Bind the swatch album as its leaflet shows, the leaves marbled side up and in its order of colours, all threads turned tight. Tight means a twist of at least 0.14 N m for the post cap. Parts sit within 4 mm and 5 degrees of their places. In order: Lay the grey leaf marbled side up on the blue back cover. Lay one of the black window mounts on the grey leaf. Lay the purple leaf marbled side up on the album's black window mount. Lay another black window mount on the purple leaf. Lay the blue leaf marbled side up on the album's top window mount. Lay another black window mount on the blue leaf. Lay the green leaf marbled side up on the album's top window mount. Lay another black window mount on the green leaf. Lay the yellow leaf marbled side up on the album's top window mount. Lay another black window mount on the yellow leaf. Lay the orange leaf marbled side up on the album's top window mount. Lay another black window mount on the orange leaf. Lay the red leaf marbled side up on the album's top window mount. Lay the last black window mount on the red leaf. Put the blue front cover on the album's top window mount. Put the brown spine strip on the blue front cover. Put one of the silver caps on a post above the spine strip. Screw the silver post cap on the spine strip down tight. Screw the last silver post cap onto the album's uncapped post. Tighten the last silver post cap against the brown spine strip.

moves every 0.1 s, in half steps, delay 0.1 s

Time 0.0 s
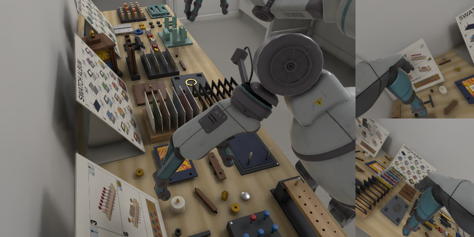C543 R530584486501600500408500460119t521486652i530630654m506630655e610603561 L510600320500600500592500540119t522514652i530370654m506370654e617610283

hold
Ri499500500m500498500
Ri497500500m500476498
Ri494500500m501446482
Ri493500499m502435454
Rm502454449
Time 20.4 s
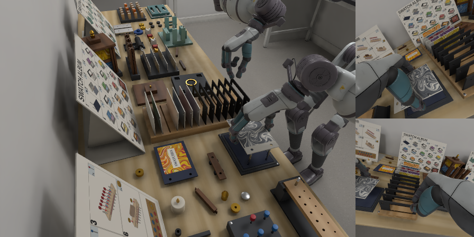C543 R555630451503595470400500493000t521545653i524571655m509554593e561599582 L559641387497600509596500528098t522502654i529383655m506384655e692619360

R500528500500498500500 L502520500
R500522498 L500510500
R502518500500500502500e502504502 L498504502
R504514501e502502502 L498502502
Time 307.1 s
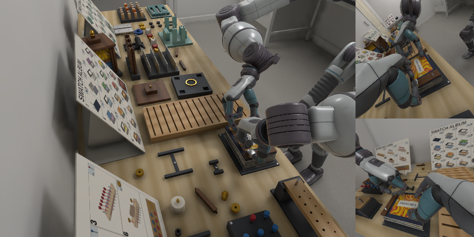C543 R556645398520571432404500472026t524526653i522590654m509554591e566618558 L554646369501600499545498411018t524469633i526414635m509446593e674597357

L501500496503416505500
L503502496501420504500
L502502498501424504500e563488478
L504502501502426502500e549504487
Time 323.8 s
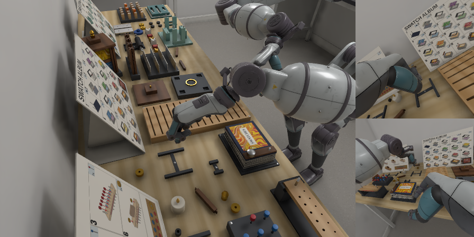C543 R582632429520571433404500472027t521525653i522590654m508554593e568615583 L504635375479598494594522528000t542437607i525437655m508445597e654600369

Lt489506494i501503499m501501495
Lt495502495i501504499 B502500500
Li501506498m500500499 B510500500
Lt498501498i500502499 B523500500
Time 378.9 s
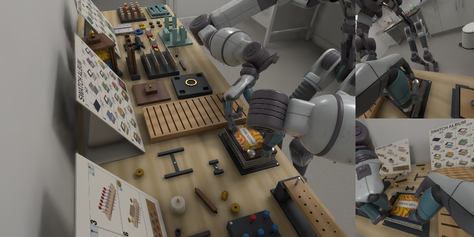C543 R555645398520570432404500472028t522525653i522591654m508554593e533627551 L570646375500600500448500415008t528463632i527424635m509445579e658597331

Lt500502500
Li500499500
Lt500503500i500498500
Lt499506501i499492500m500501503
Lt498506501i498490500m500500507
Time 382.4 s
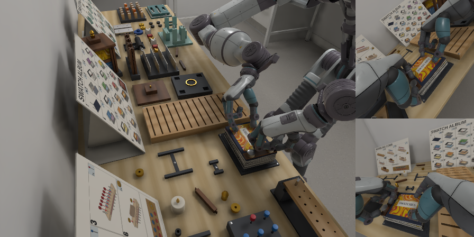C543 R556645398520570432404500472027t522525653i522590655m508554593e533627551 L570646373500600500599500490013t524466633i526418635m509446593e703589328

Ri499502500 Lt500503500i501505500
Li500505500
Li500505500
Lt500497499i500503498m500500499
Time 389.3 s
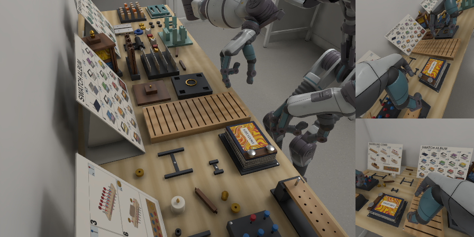C543 R552620426514587452404500472038t522518653i521598655m509554593e523602561 L577618360500600500595500469038t522482643i522402645m509445593e711575328

done
